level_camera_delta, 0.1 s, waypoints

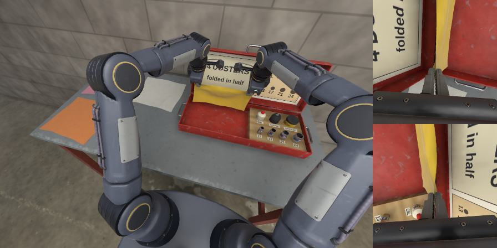R 289 441 525, 9 94 32, 25 -34 91, 3. L 60 439 589, 10 94 33, -25 34 -91, 3. Base. Camera 591, 0 79 61, 100 0 0

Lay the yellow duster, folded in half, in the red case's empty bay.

R501506501499500500503 L500506501500500500503 B500500500
